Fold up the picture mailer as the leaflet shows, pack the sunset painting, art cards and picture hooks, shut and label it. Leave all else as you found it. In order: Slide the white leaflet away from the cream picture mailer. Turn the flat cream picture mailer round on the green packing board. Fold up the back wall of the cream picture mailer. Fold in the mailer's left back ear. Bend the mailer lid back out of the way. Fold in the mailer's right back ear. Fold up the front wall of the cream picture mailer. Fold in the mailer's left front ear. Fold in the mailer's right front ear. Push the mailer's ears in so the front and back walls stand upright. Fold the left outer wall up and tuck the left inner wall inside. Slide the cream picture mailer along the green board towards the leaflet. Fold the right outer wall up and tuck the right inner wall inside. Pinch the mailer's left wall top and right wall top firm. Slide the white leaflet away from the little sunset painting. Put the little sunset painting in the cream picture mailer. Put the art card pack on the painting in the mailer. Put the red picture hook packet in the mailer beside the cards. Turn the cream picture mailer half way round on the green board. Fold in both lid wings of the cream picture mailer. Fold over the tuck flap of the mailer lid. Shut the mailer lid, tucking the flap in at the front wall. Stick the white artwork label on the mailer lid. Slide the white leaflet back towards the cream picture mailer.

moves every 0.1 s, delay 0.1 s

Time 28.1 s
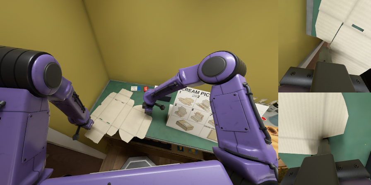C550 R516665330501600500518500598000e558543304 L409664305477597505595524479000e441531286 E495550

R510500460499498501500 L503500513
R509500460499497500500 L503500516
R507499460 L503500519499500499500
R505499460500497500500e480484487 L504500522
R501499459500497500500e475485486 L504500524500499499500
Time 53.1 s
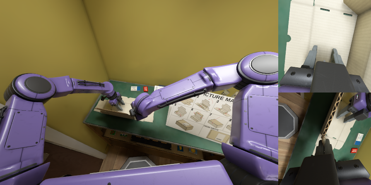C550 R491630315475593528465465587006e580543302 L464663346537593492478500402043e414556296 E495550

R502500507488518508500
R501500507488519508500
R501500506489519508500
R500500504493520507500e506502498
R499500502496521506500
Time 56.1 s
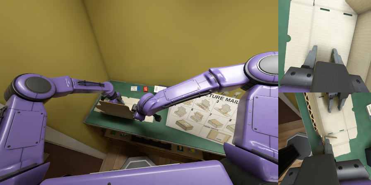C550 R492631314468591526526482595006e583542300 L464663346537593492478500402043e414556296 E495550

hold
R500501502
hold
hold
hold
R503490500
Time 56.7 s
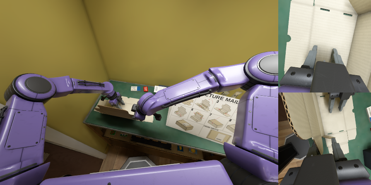C550 R492630314469592526524481595040e583541300 L464663346537593492478500402043e414556296 E495550

R508479499499500500500
R515469506497500498500e523492484
R521469516495499495503e524496485 L499507499
R524477532492499492500e517503492 L499502499
R524488544490498489496e505507502 L497496496499499500500
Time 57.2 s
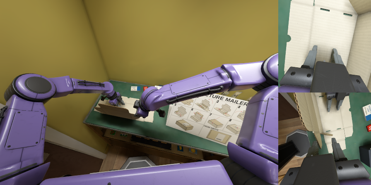C550 R496622315471593524524483596043e589539295 L464663346537593492478500402043e414556296 E495550

R517504551490498489500e490513513 L495494483
R508517552491498490490e477516521 L492494472
R501527551492498491500e468521526 L494499473
R497532551493499492491e463524527 L496504484
R496535553494499492500e460528526 L499509495
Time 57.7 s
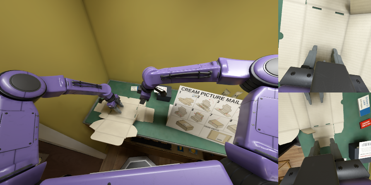C550 R503623335485598509519494598032e585544299 L462661338537593492479500402044e411550292 E495550

R495537553494499492492e458531523 L500513500
R493538551495499493500 L500510501
R490540548496499494494
R487545546497499496500
R484548544498499497500
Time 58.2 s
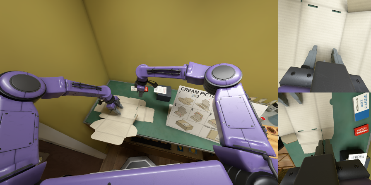C550 R500638357496600499517501599007e566558311 L462663338537593492479500402043e411552294 E495550

R484550538499500498500
R486549531500500498493
R491541520500500499500
R495530511
hold
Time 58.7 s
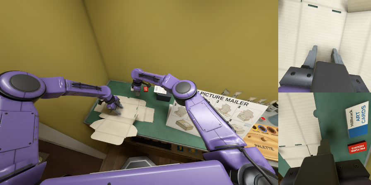C550 R495658371499600496516505599000e545578311 L462663337537593492479500402043e411552293 E495550

R499508503
hold
hold
hold
R500505502
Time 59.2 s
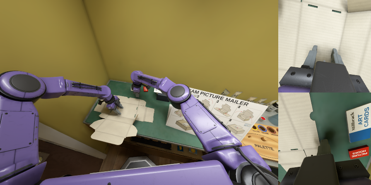C550 R494662372499600496516504599000e542581311 L462663337537593492479500402043e411552294 E495550

R501509502
R501512501
R500512500
R499509497
R498505494500500501500
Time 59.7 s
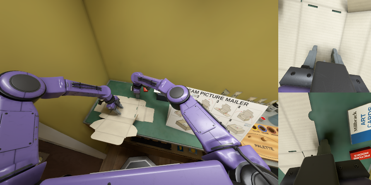C550 R495665372499600497516503599000e542583310 L462663337537593492479500402043e411552293 E495550

R498503494501500507500e527493506
R499502496502500515500
R499501498502500521500
R500500498502501522500
R500500498501507515500
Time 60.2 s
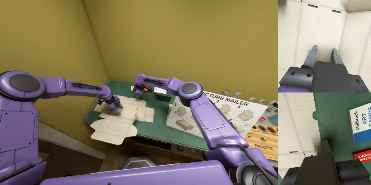C550 R494664371482598500515502599000e554580312 L462663338537593492479500402043e411552294 E495550

R501501498500512507500
R500498497498511496500
R499495496496505488500 L500509501500500500500
R497492495496499484500
R496492495497497484500
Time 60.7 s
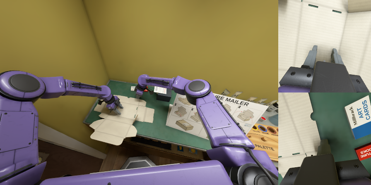C550 R495663370481598503526502597000e560577313 L462663337537593492479500402043e411551293 E495550

R496493495498496486500
R496492494498496487500
R495489490e489495500
R494486486
R493485481498500499500
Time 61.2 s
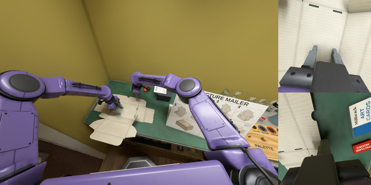C550 R494659368500600501521499598000e550574312 L462663337537593492479500402043e411551293 E495550

R495486481
R495490479
R495494477
R494498475
R494501474
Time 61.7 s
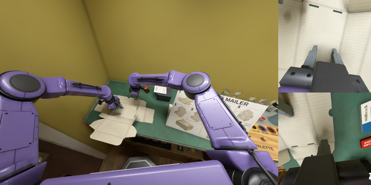C550 R492653357500600501521499598000e553566312 L462663337537593492479500402043e411552294 E495550

R494505476
R495508479
R496508486
R498505495e503502500
R507500510502500500500
